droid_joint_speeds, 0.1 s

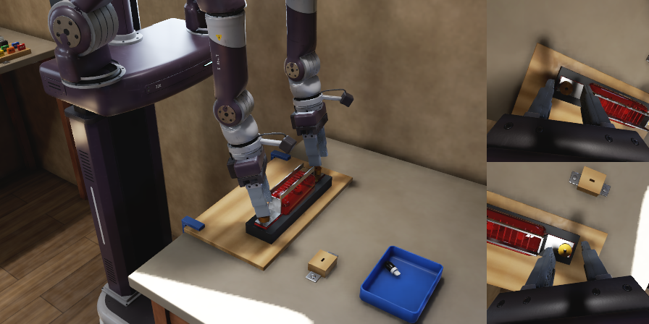R joints -17 38 37 102 2 -12 165, 413 -83 96, 25 7 -96, 49 -87 7, 45. L joints -7 31 47 98 0 -12 -160, 412 148 97, 26 -3 -97, 23 -97 9, 45. Torso joints 766. Base. Camera 903 -773 723, -52 67 -53, 80 60 -3

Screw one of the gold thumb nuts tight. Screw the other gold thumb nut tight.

[0.01, -0.29, 0.23, 0.29, -0.03, -0.67, 0.09, 0.46, -0.04, -0.29, 0.21, 0.27, 0.34, -0.59, -0.27, 0.46, 0.000, 0.000, 0.000, 0.00]
